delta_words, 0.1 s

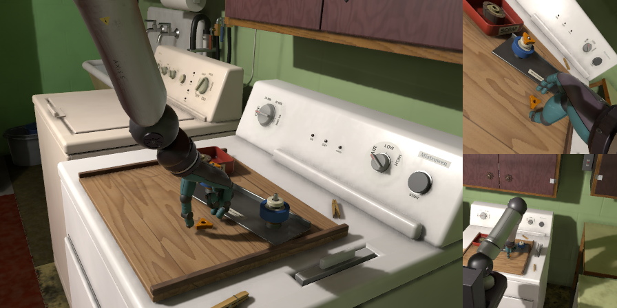R -35 408 720, 0 100 0, 75 0 66, 50, tips 15 14 125, 24 79 126, 7 79 126, -10 40 66, -21 39 60. Base. Camera 445, 2 36 93, 100 -4 0

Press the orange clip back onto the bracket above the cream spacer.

R left 1 down 4 tipaway 0 close 6t500505500i500495500m500495500r500501499l500500500 B500500500
